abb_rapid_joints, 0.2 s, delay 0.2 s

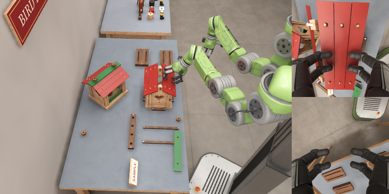R joints 30 -2 55 57 126 141 0, 471 -424 199, 0 0 -100, -10 99 0, 48, tips 18 -32 131, 18 32 131, -18 32 131, -18 -32 130. L joints -43 29 39 20 0 -95 106, 592 -121 177, 43 25 -87, -75 -44 -50, 36, tips 18 26 131, 18 -26 130, -18 -26 130, -18 26 131. Torso joints 841. Base. Camera 199 816 1254, 32 -54 -78, -85 -53 1
T_ROB_R: MoveAbsJ [30.0,-2.2,54.6,56.9,125.5,140.7,-0.3], vmax, fine, tool0;
T_ROB_R: g_MoveTo 47.9;
T_ROB_R: Set_thumb [18.4,-32.2,130.5];
T_ROB_R: Set_index [18.4,31.7,130.7];
T_ROB_R: Set_middle [-18.4,31.7,130.9];
T_ROB_R: Set_ring [-18.4,-32.0,130.3];
T_ROB_L: MoveAbsJ [-43.4,28.7,38.7,19.8,-0.5,-95.0,106.0], vmax, fine, tool0;
T_ROB_L: g_MoveTo 36.5;
T_ROB_L: Set_thumb [18.4,26.3,130.7];
T_ROB_L: Set_index [18.4,-26.2,130.3];
T_ROB_L: Set_middle [-18.4,-26.3,130.5];
T_ROB_L: Set_ring [-18.4,26.1,130.7];
Set_torso [841.3];
Set_base [0.0,0.0,0.0];

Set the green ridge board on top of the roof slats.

T_ROB_R: MoveAbsJ [27.2,-5.1,55.2,59.1,125.6,140.6,0.2], vmax, fine, tool0;
T_ROB_R: g_MoveTo 48.0;
T_ROB_R: Set_thumb [18.4,-32.1,130.5];
T_ROB_R: Set_index [18.4,32.4,130.7];
T_ROB_R: Set_middle [-18.4,32.4,130.8];
T_ROB_R: Set_ring [-18.4,-32.1,130.2];
T_ROB_L: MoveAbsJ [-42.3,20.7,47.8,27.3,6.1,-106.3,108.0], vmax, fine, tool0;
T_ROB_L: Set_index [18.4,-26.4,130.2];
T_ROB_L: Set_middle [-18.4,-26.5,130.4];
T_ROB_L: Set_ring [-18.4,26.1,130.5];
Set_torso [847.1];
Set_base [-0.1,0.0,0.0];
